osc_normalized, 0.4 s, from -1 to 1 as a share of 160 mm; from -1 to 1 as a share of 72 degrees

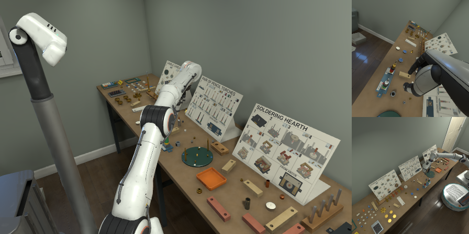R 426 691 213, -12 -1 -99, -7 100 0, 19, tips 21 38 176, 23 95 178, 8 62 106, -14 57 94, -31 56 84. Base. Camera 95 -475 827, 25 84 -48, 95 -31 -7

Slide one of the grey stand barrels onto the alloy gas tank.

[0.002, -0.006, 0.000, 0.002, 0.000, 0.000, 0.73, 0.000, 0.000, 0.000, 0.000, 0.000, 0.000, 0.000, 0.000, 0.000, 0.000, 0.000, 0.000, 0.000, 0.000, 0.000, 0.034, -0.235, -0.001]
